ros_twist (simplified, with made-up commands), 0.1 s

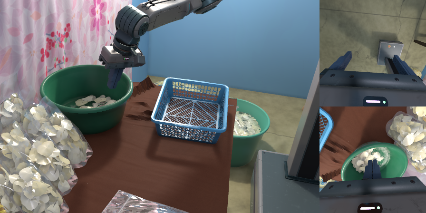R 497 -787 176, 0 -29 -96, 74 -64 19, 0. L 450 377 406, 0 0 -100, 0 -100 0, 110. Camera 1410 -469 728, -82 -15 -55, -22 98 5

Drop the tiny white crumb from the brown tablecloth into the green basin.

right_twist: {linear: {x: -0.082, y: -0.189, z: -0.085}, angular: {x: -0.04, y: 0.02, z: 0.00}}
right_gripper: {position: 0.001}
left_twist: {linear: {x: 0.000, y: 0.000, z: 0.000}, angular: {x: 0.00, y: 0.00, z: 0.00}}
left_gripper: {position: 0.110}
